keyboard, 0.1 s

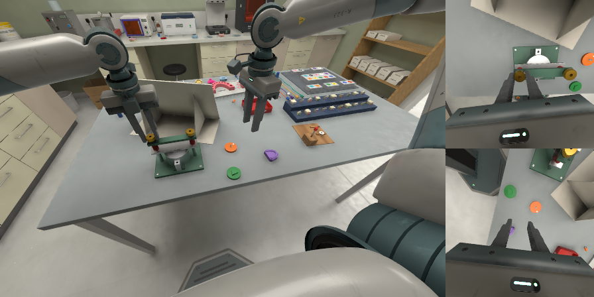R 96 318 404, 0 100 0, -42 0 91, 44. L -250 353 374, 0 100 0, 94 0 34, 30. Camera 502, 0 74 67, 100 0 0

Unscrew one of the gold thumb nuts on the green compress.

L> q12 x8
